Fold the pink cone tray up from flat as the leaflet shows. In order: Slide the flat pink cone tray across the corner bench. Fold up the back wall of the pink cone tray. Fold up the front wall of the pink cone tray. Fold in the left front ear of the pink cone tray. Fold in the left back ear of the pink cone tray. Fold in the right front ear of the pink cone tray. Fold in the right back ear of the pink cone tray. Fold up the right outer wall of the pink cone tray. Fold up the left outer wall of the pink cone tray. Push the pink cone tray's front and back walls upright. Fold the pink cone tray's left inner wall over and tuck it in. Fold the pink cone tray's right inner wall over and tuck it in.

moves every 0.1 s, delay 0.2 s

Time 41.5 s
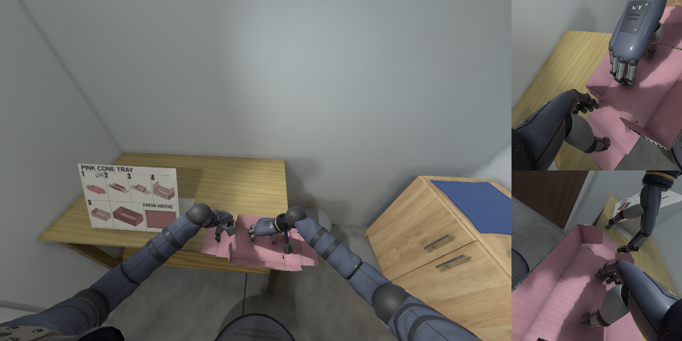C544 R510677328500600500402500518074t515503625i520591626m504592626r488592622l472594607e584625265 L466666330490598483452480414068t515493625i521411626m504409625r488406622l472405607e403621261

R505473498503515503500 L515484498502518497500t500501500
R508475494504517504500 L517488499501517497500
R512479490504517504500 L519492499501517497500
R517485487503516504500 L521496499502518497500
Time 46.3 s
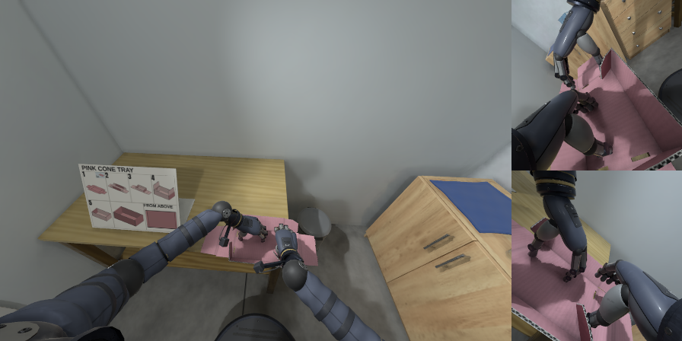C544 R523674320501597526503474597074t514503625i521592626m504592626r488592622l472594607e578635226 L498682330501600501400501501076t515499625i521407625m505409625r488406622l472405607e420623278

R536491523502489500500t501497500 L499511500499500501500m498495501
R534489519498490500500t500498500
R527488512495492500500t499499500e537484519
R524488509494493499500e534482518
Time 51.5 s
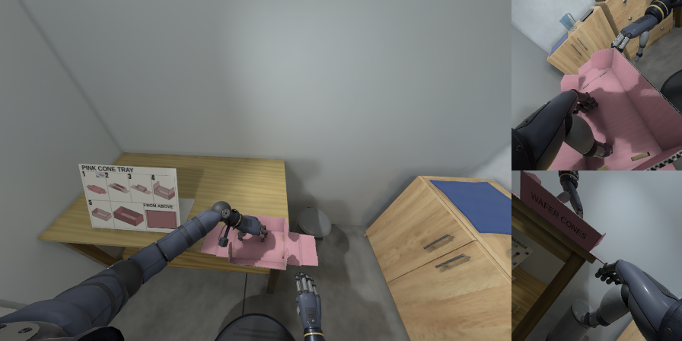C544 R544701293501574567501433574076t515501625i521592625m504593625r488592622l472594607e587628205 L498682331502600501400502501077t515499624i521407625m504406625r488406622l472405607e419623278

R499473508500500500500 L498512499499501501500t497499500
R499468504m501501501
R495467505 Lt496499501m500498502
R489469506m500503500 Lt496499501m501498502
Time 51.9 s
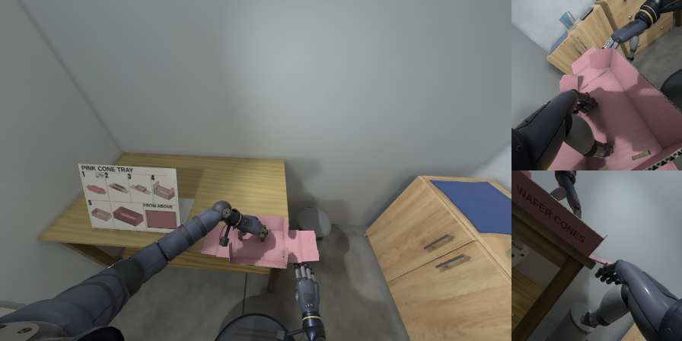C544 R544694299501574567501433574075t515501625i521592625m504590625r488592622l472594607e589626203 L498682331501600501400501501077t516499624i521407625m503406625r488406622l472405607e420623278

R483473506m500501500e489500488 Lt495499501
R476478507i501505500
R472486506i501505500 Lt495498500
R473494505i501504499m500499500 Lm502497501
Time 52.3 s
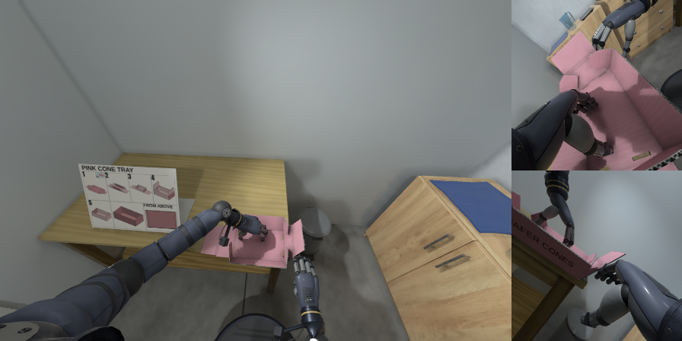C544 R538681301501574567501433574075t515501625i520590626m504593626r488592622l472594607e585626198 L498682331501600501400501501077t516500625i521407625m503407625r488406622l472405607e419623278

R476500505i501503499 Lt495498499
R478505504i502504499 Lt494498499
R483505502
hold
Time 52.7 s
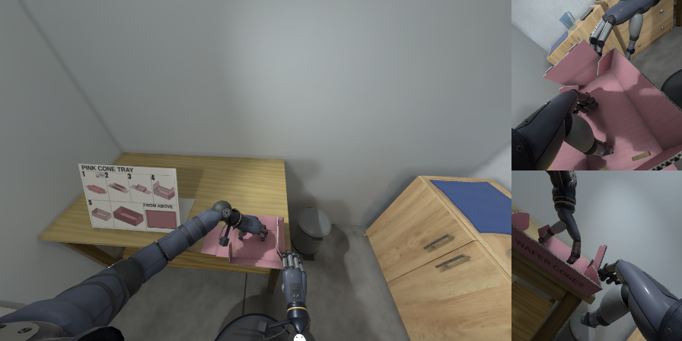C544 R528679302502574567502433574075t515501625i519591625m504592626r488592622l472594607e577629199 L498682331501600501400501501078t516500625i521407625m503407625r488406622l472405607e419623278

R506500499i504502500
R524497495
R536500491i504501500 Lt495497500
R538507488i502499501 Lm502498502
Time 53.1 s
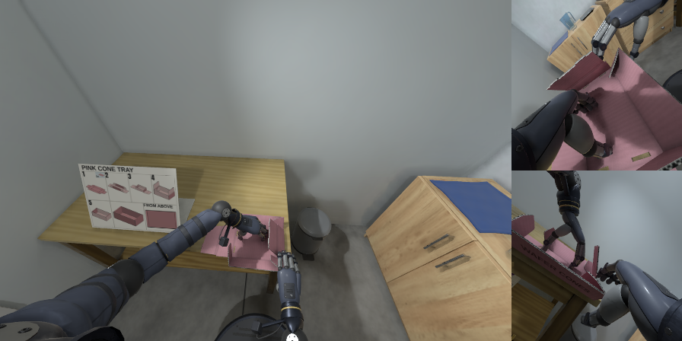C544 R528679302501574567502433574077t515501625i521595625m504592626r488592622l472594607e581627198 L498682331501600501400501501078t515500624i521407625m504407625r488406622l472405607e420623278

R528508480i501498501
R515505468i499497501 Lm502499502
R502495473498496498500i498498500 L497501497
R493484489495490496500 L497485497t495496500
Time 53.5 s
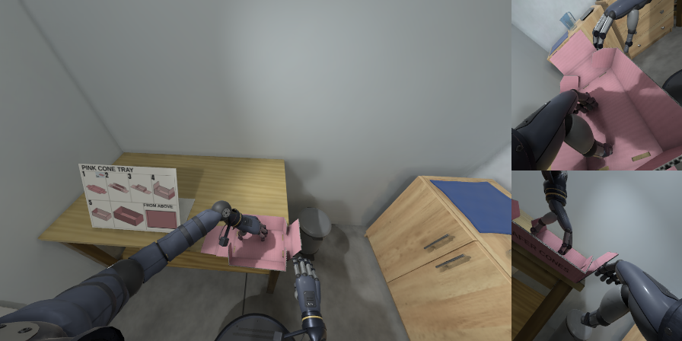C544 R541680293501574567501433574077t515501625i523594626m504592626r488592622l472594607e592621194 L498682331502600501400502501078t515500624i521407625m504407625r488406622l472405607e419623278

R489476499493486495500 L499469499500499500500t501500500m501500500
R487474500493485494500i499500500 L499460499502494498500t504502500m499501499
R486474500493485494500 L495462494504490495500m498502498
R485474500493484494500 L488466489505487493500
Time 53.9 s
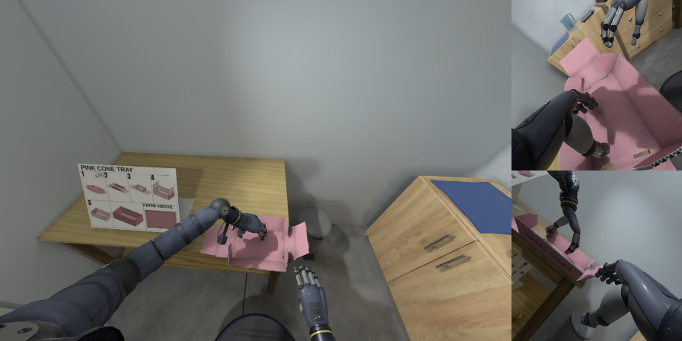C544 R538673287495580560485440578076t515501625i521593626m504592626r488592622l472594607e599615189 L497672330501600501400501499076t511497624i521407625m506406627r488406622l472405607e414621277

R485474504494484494500 L480475483505484493500
R484475507493484495500 L474486478506483493500t501500500
R483481511492484495500 L471494474506484492500
R483487516493484494500 L470498473506484492500
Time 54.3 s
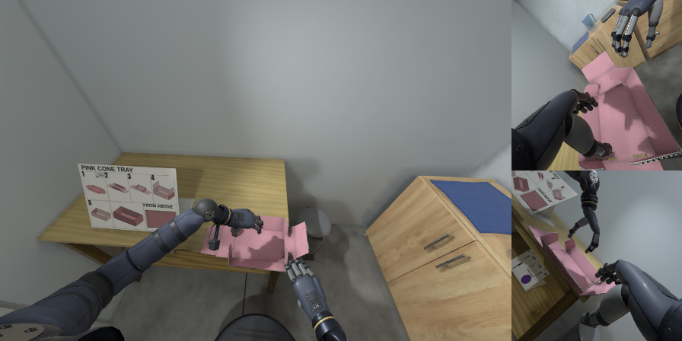C544 R531661288490586550461450578076t515501625i521593626m504592626r488592622l472594607e609613199 L491659325510599511403512478076t514499624i521407625m504408625r488406622l472405607e401619262

R483492521493484494500 L469499472506484492500
R483495523492484494500 L468499472506484493500
R484497524492484494500 L469502472506484493500
R486498526492485495500 L471506472506484492500
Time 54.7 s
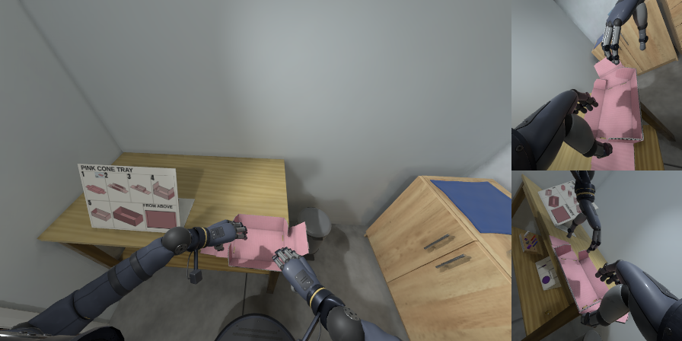C544 R524656295487592537439463570076t515501625i521593626m504592626r488592622l472594607e616614227 L478657313518596523414527457076t515499624i521407625m504408625r488406622l472405607e388613237

R486499527492485495500 L474514474506484493500
R487500527492484495500 L478524477506483493500
R489501528492484495500 L482532480506483493500
R492502529492485495500 L487537483506483493500
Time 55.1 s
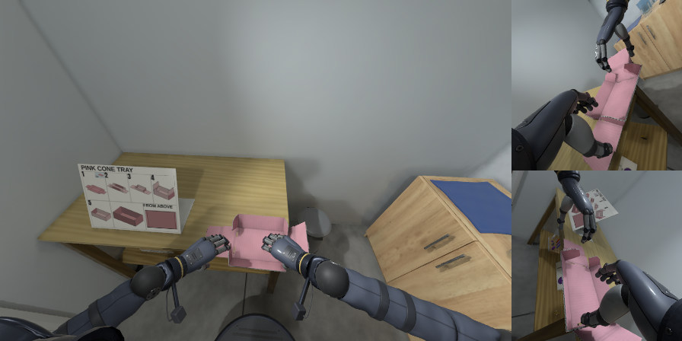C544 R517656306489597524421477557076t515501625i521593626m504592626r488592622l472594607e616610253 L466661302522590537431541441076t515499624i521407625m504408625r488406622l472405607e389607210

R495504530492485494500 L491540487506483493500
R498506530493485494500 L494540490506484494500
R500511527493485495500 L497541493506484494500
R500516523492485495500 L500541496506483493500
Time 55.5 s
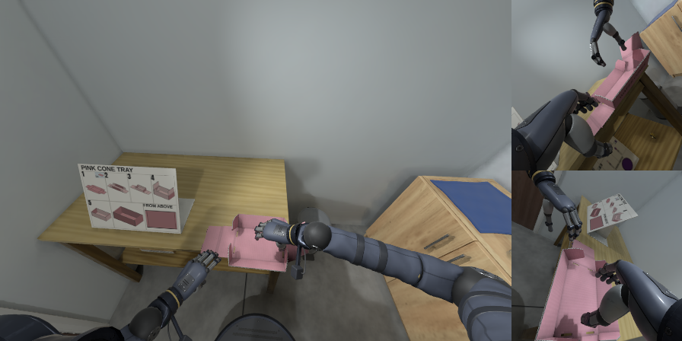C544 R514657318494599510408491538076t515501625i521593626m504592626r488592622l472594607e611600275 L460677296521584550453554430076t515499624i521407625m504408625r488406622l472405607e404611195

R500520517494488496500 L502541499506483492500e538523505
R499524510 L503540501506484493500
R499528505 L502529501504489495500
R500529501500500500500 L501513500501495498500
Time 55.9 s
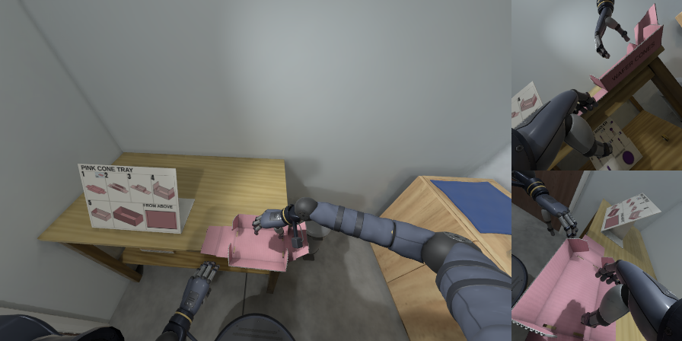C544 R515665327500600500402500520076t515501625i521593626m504592626r488592622l472594607e603598284 L460695295516576563478565427076t515499624i521407625m504408625r488406622l472405607e421622197

R500521499
hold
R500501500
hold
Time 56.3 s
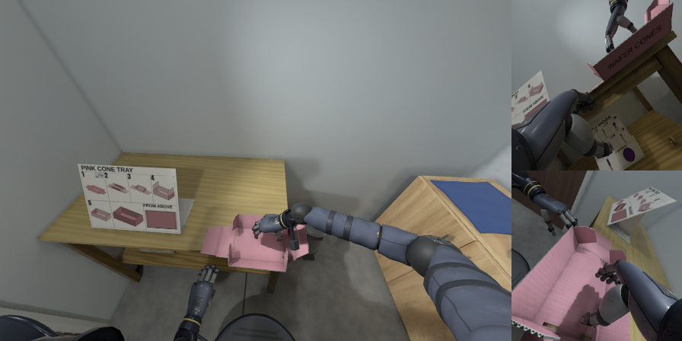C544 R515676328500600500402500519076t515501625i521593626m504592626r488592622l472594607e600602283 L461700296513574566486567427076t515499624i521407625m504408625r488406622l472405607e424624198

hold
hold
R500511501500499500500
R500521502e492506501 L501501502
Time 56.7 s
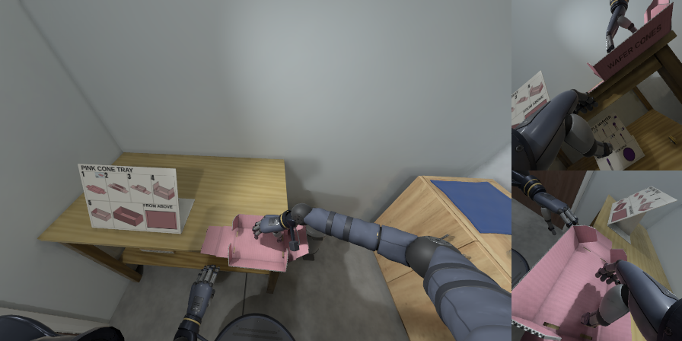C544 R515676328500600500402500520076t515501625i521593626m504592626r488592622l472594607e600602283 L461700295513574565486567427076t515499624i521407625m504408625r488406622l472405607e424624198

R500520501500499500500 L503506517500499500500
R500513501 L506509530
R500509500 L505496524
R502510499 L503479511
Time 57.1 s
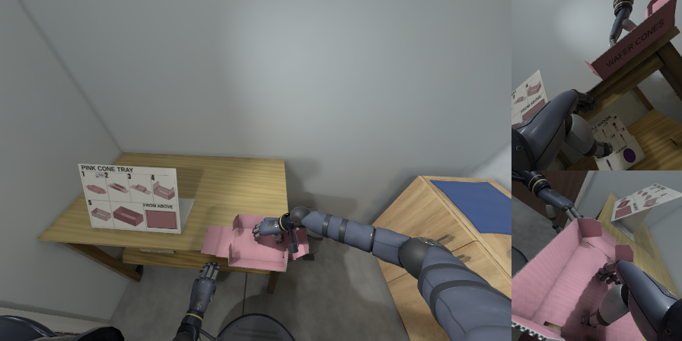C544 R514682329499600500402499518076t516501625i521593626m505590625r488592622l472594607e597604284 L462702303513574566486567427076t515499624i521407625m504408625r488406622l472405607e427627204

Rt499502500m499503501 L502470504
Rm499504501 L503467503
Rt499503500i501499500m499505501 L508468503m500497500
R503510498t498503500 L514470503m501496500
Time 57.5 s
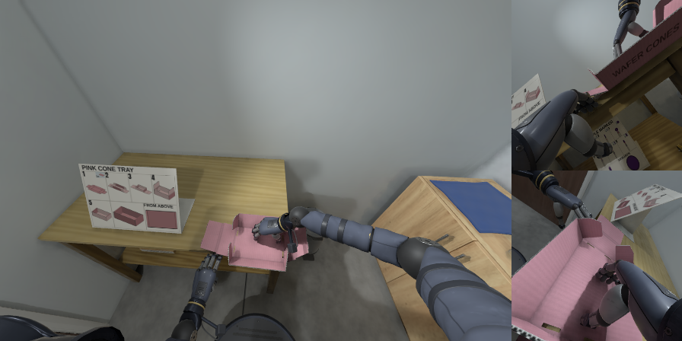C544 R514682330500600501402499518077t516500624i520593626m504590625r488592622l472594607e597604284 L463691306513575565486567427075t515499624i521407625m504410625r488406622l472405607e428624199

Rm500506501 L522475502
Rt498503500 L527480502i500495499
Rt498503500 L528489501i501493499m500501500
Rt498504500m501506501 L527497499i501493499
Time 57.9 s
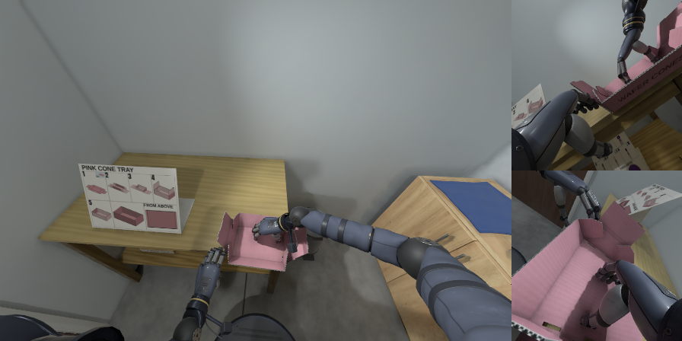C544 R514682330499600501402499519076t516500624i521593626m503590625r488592622l472594607e597604284 L471680306512574566487567427074t515499624i520411626m505407625r488406622l472405607e436622192

R502510498i500499499m501507501 L524502499
L521505499i503495500
Rt497504501 L514505500i503495500
Ri500500501m501508502 L504503500500501500500i504497500
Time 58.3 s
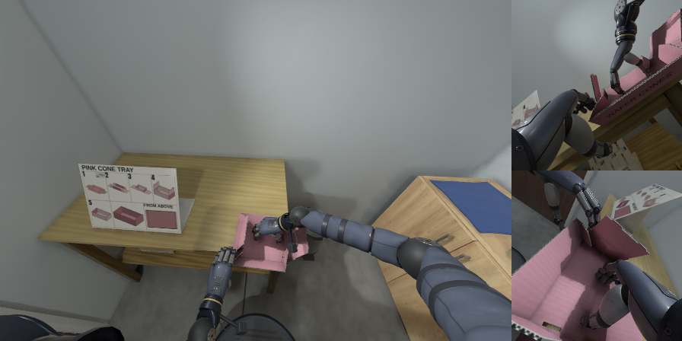C544 R514682330499600501402499519076t516500624i521592625m504591625r488592622l472594607e597604284 L481679305512574566487567427076t515499624i518407625m504408625r488406622l472405607e444623192

Rt497504501 L487499500
Rt497504500 L470497500i504500500
Rt496504500m500508501 L462502498i503502500
R501509498t496504500m500508501 L463508492i502503501
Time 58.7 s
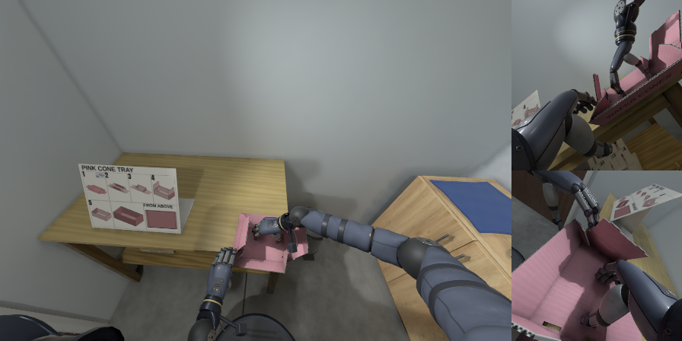C544 R514682330499600501402499519075t516501625i521592626m504592625r488592622l472594607e597604284 L475678305512574566487567427078t515499624i522403625m504408625r488406622l472405607e438622191

R501500498 L472507480i501503501
R500488498i500501500 L482503471i498502500
R495468499t500499500 L492501479
R492456500t502497500m500496499 L498500492
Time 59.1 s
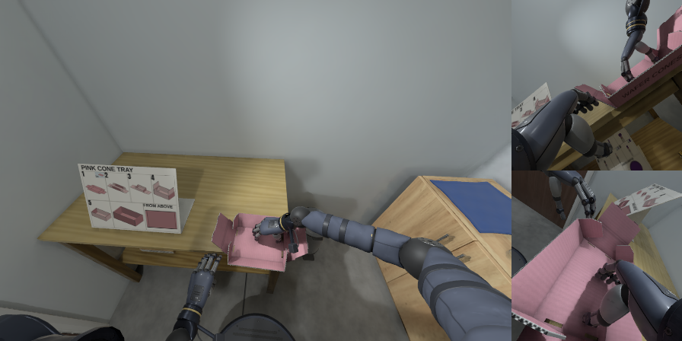C544 R515680328500600500402500518076t512505625i521592626m504599626r488592622l472594607e599603283 L463681296513574566487567427076t515499624i523407626m504408625r488406622l472405607e427616186

R495471500m500494499
R498491501t502498500m500494499
hold
hold
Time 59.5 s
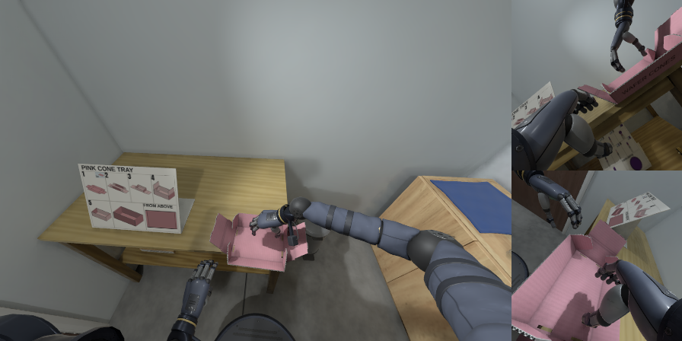C544 R512668329500600500402500518076t514502625i521593626m504594625r488592622l472594607e601599286 L462681294513574566487567427076t515499624i521407625m504408625r488406622l472405607e426615186

Le497500502
Le490500505
Le483500508
Le479500511
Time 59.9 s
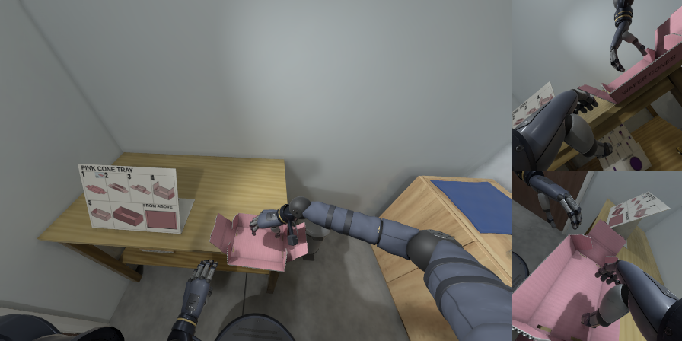C544 R512668329500600500402500518076t515502625i521593626m504592625r488592622l472594607e600599286 L462681294513574566487567427076t515499624i521407625m504408625r488406622l472405607e424615187

Le477500513
Le477500515
Le476500517
Le475500519
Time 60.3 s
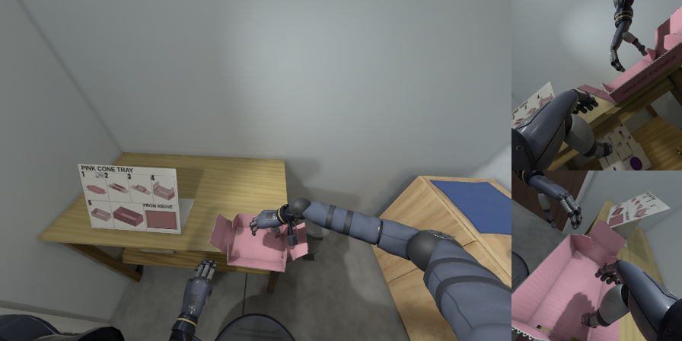C544 R512668329500600500402500518076t515502625i521593626m504592625r488592622l472594607e600599285 L462681294513574566487567427076t515499624i521407625m504408625r488406622l472405607e414615192

Le476500522
Le476500524
Le477500527
Le479499528
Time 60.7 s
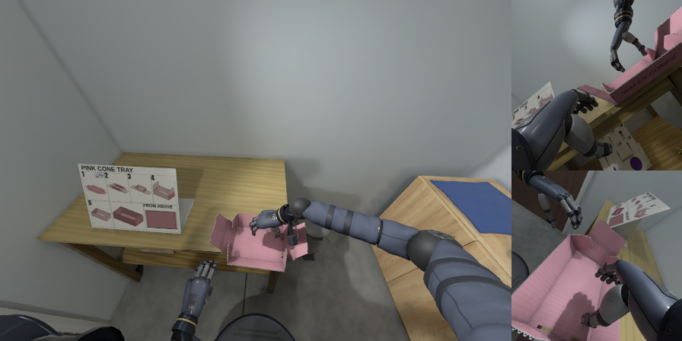C544 R512668329500600500402500518076t515502625i521593626m504592625r488592622l472594607e600599286 L462681294513574566487567427076t515499624i521407625m504408625r488406622l472405607e403615202

Le481499530
Le483499531
R500498500500502500500t500493500i500506500m500507500r500507500l500505498 L502500499e488500526
R498493502499510499500t500485498i500512499m500515500r500513500l500511494 L510499496498499501500e498502511
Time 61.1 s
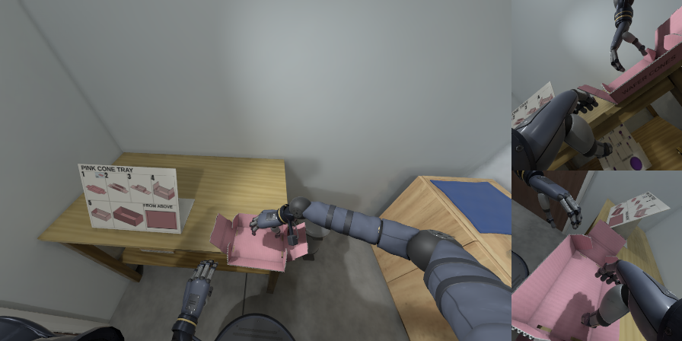C544 R512668329500600500402500518076t515502625i521593626m504592625r488592622l472594607e600599286 L462681294513574566487567427076t515499624i521407625m504408625r488406622l472405607e395615215

R497488504498516498500t500479493i500521493m500521495r500522494l500518489 L517497492496499501500
R497486505497518498500t500479490i499521488m500524488r500521491l499519486 L521496491495499500500
R497487507498519498500t499478486i500523483m500520486r500524484l497521481 L521498492496499501500
R497489509498519498500t498485489 L520499493496499501500
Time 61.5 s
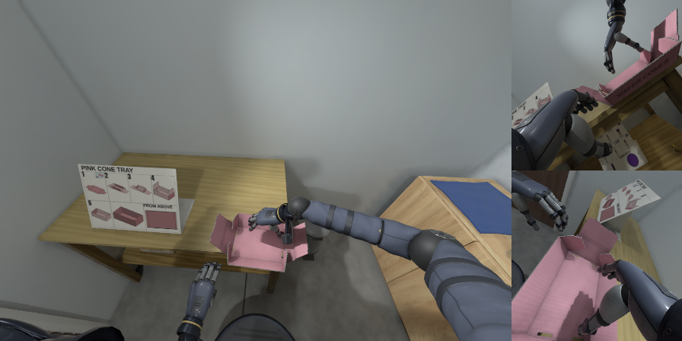C544 R511664330502600497407503538096t515480619i521614621m504615620r488614617l472611598e601599286 L468680291511577562487563424076t515499624i521407625m504408625r488406622l472405607e396616216

R498491511497518498500t500492493m500508494 L520499494496499500500
R499494514497518498500t501496496m500505497e493500506 L521499494496499500500
R500496515498518498500m500503498 L521501494495499501500
R501498515498518497500 L521501495496499501500
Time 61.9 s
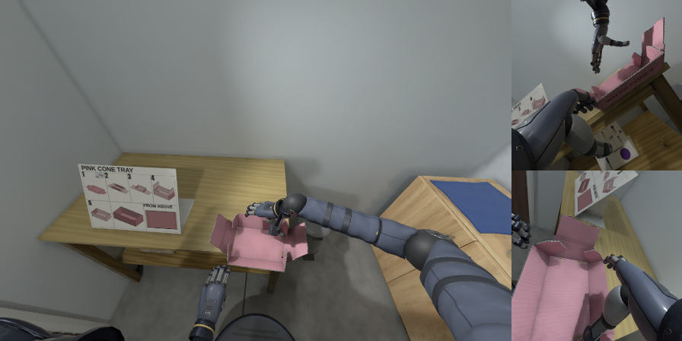C544 R510660335503600492422508562096t515465608i522630607m504629609r488630605l470623586e598599287 L477680288509581558488558420076t515499624i521407625m504408625r488406622l472405607e403620212

R502500514498519497500t500500499 L521501496496499500500
R502502514498518498500 L521502495496499500500
R503505514498518498500 L521501495496499501500
R503508511498518498500 L521501495495499501500
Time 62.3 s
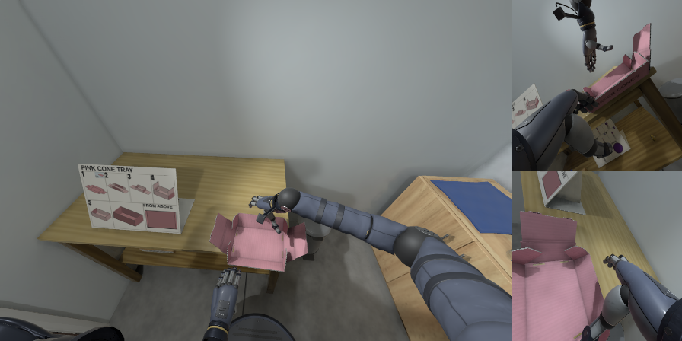C544 R511659341504599488443513581096t515464606i522630607m504630608r488631605l470623586e593601289 L487681286508585552489553416076t515499624i521407625m504408625r488406622l472405607e411623209

R504511508498518498500 L521501496495498500500
R504513505498518497500 L521501496496498500500
R504514502497518497500 L521502495496499501500e519506500
R504514500498518498500 L521502495496499501500
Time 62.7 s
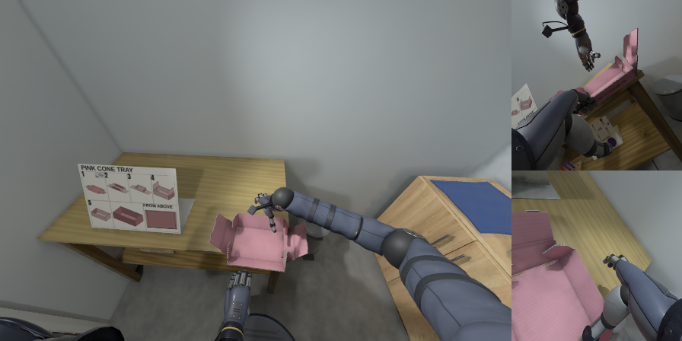C544 R513664345503598483469517593096t515464606i522630607m504630608r488631605l470623586e588605289 L496681284505588546491547412076t515499624i521407625m504408625r488406622l472405607e420626206

R504512499498516498500 L518501496496499500500
R502507499499509499500 L510500498498500500500
hold
hold
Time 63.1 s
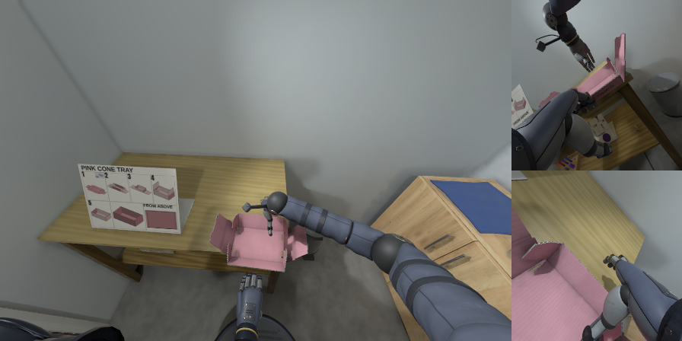C544 R514669345501598479491521597096t515464606i522630607m504630608r488631605l470623586e584608287 L503682282504591542491542410076t515499624i521407625m504408625r488406622l472405607e427628206

R502513502500503499500 L496500514500503500500
R505525504500506499500e494506498 L493500527500506500500
R503519503500505500500 L496500530500505500500
R501505501 L501499525
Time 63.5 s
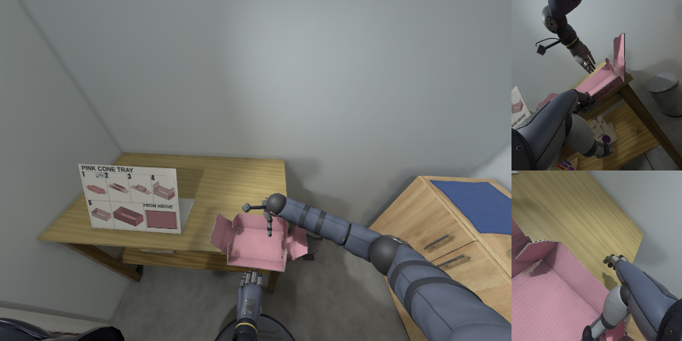C544 R515674346501598479495521598096t515464606i522630607m504630608r488631605l470623585e582609287 L502682288506591542487542410076t515499624i521407625m504408625r488406622l472405607e425629210

R499496491 L503496517
R498491482 L503493513
R498491480 L502492513
R497493482 L502493515m500499500
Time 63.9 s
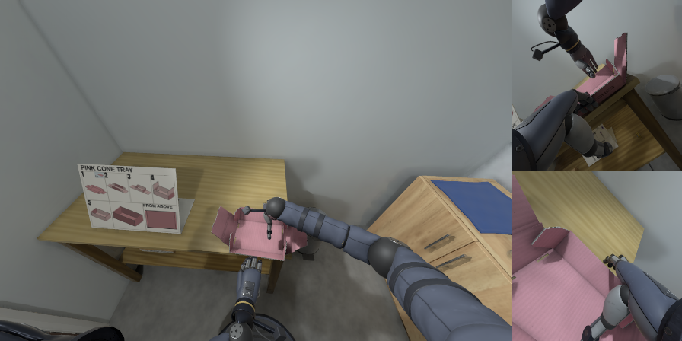C544 R515674342500598480497520598096t515464606i522630606m504630608r488631605l470623585e584610285 L502680296507591542485542411076t515499624i521407625m504408625r488406622l472405607e426631215

R497496483 L502495517
R497498484i500497502 L502497516m499498500
R498503488505500500500 L502499510
R499508493510500500500i500496503
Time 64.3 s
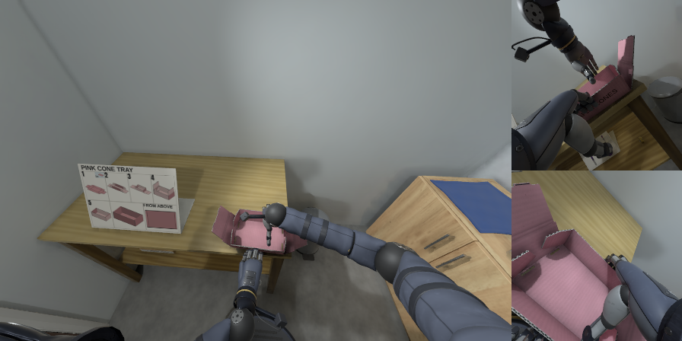C544 R514671335500598480497520598096t515464606i521632605m504630608r488631605l470623585e586611283 L503678303507591542485542411076t515499624i521407625m504408625r488406622l472405607e428633219

R500509497510499500500i500496503
R500508498508499500500i500496504
R500505499505500500500i500495504
R500504499501500500500
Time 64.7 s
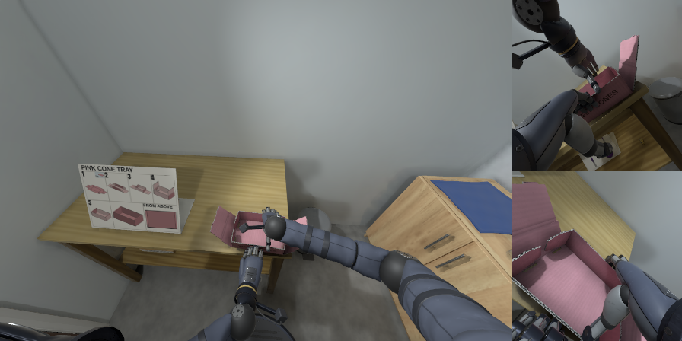C544 R514674334500600495497505600096t515463606i521631606m504630608r488631605l470623585e588614279 L504678304507591542486542411076t515499624i521407625m503408625r488406622l472405607e428633220

hold
Lm501497500
Ri501496503 L498500499t500494500i500506500m501503500r500504500l501504501
Rt500501501 L487497493i500512500m500511500r500512500l501511502
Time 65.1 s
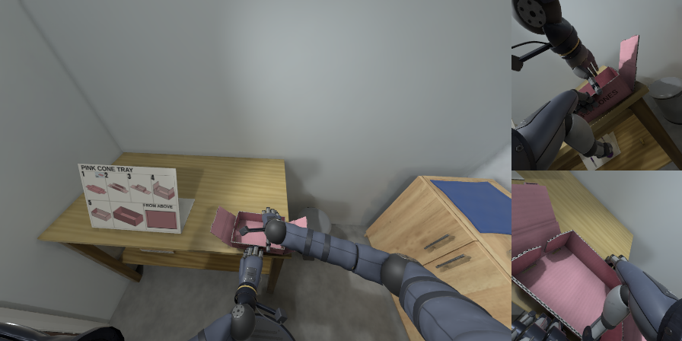C544 R513674334500600496497504600096t515463605i521630607m504630608r488631605l470624585e588615278 L504678304507591542486542411076t515499624i521407625m504408625r488406622l472405607e428633220

L474495487500501500500t500494500i500506500m500511500l500509502
L466496490500508500500t500494500i500505500m500505500r500505500l500505501
L463496498499515500500t500495500m500502500r500502500
Rt500501501i500496502 L462496503499518500500i500503500
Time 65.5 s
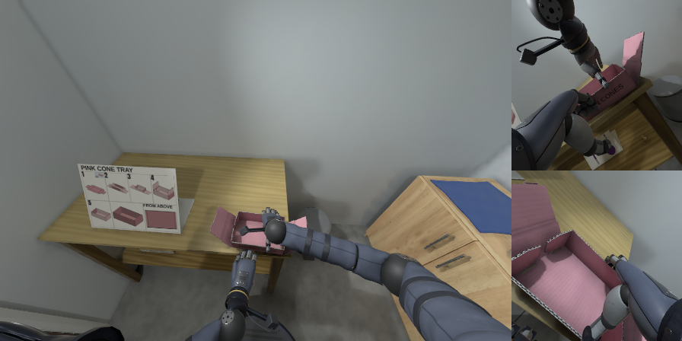C544 R513674334500600496497504600096t515463606i521630607m504630608r488631605l470624585e588615279 L494677300509590542481543412059t515491624i521416625m504418625r488417622l472415610e416629218

L463496506499518500500t500489500i500507500m500504500
L464496507499518501500t500496500i500502500m500501500
L464496508499518501500t500501500i500499500
Rt500501502 L463497509499518500500
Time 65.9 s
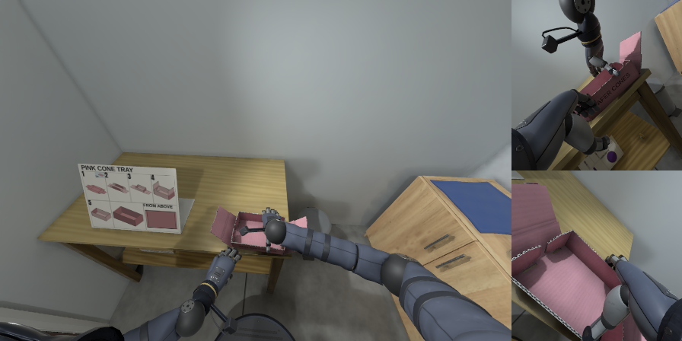C544 R513674334500600496497504600096t515463606i521629607m504630608r488631605l470624585e588615278 L478675302519591537457541420046t515483624i521422625m504420625r488418622l473416610e391615228

L463497510499518500500m500499500
Ri501498502 L465497512500518501500
L466498514500518501500
L467499516499518500500
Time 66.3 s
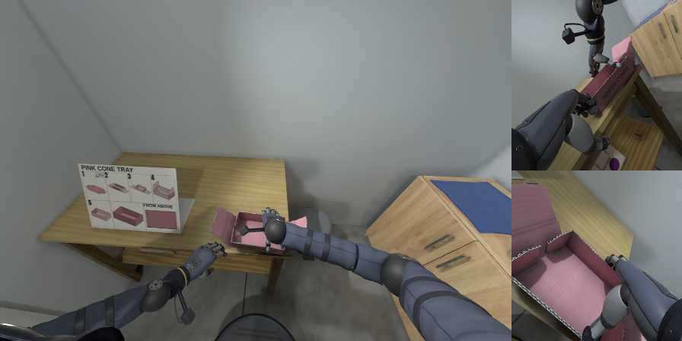C544 R514674334500600495497505600096t515464607i521629607m504630608r488631605l470624585e588615278 L462673306527592530436540435052t515487624i521419625m504419625r488418622l473416610e377599237

L469500519499518500500e496492510
Rt500501500 L473501524499518501500e499497521
L477501529499518501500e504504527
L485503532498518500500e510512532
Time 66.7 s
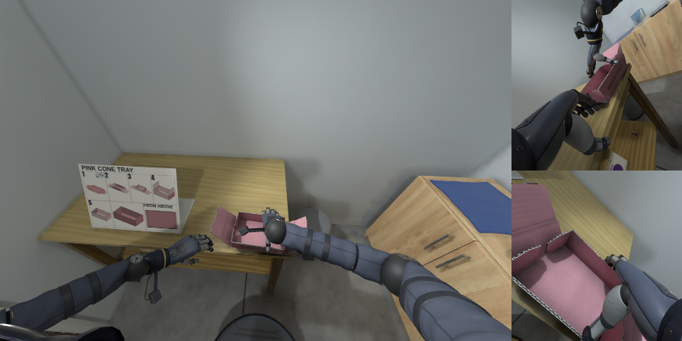C544 R514674334500600496497504600096t515464607i521629607m504630608r488631605l470624585e588615279 L449673314533592521420539455053t515487624i521419625m504419625r488418622l473416610e375596241

Ri500498501 L492504535499518500500e517518537
L498505537499518501500e523519542
L502505534499517501500e525517543
L503503521500511501500
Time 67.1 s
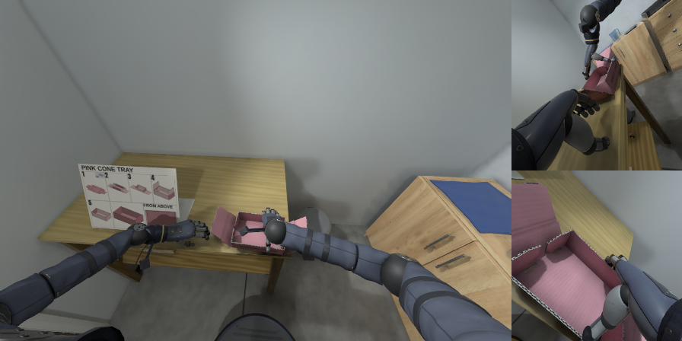C544 R514674334500600496497504600096t515463606i521629607m504630608r488631605l470624585e588615278 L444675329537592509410538478053t515487624i521419625m504419625r488418622l473416610e382603257

hold
hold
Ri500499501
hold
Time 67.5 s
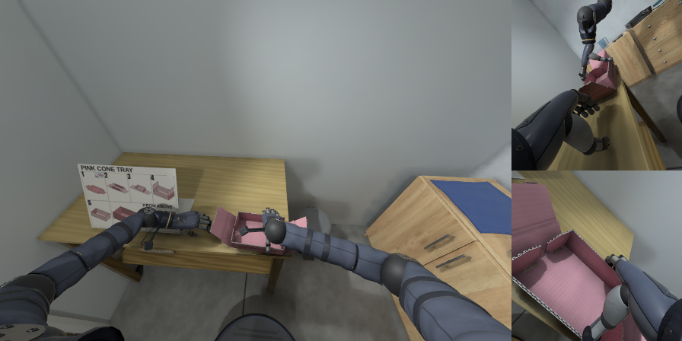C544 R513674334500600495497505600096t515463606i521629607m504630608r488631605l470624585e588615278 L445676334537593506408537487053t515487624i521419625m504419625r488418622l473416610e386605264

hold
L521504502500504498500
R501502502 L541506503500509496500
L543502504500511495500
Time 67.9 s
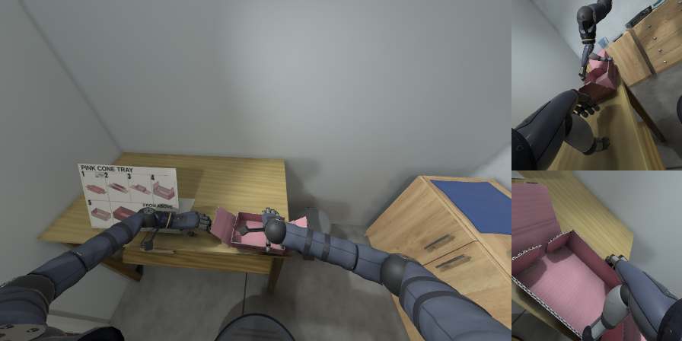C544 R514674334500600495497505600096t515463606i521630607m504630608r488631605l470624585e588615279 L448676334538592505408539489053t515487624i521419625m504419625r488418622l473416610e388607266

R501503502 L534495505500510494500
L527489504500508493500
L523483504500507493500e511501513
L518479504500506494500e506497512
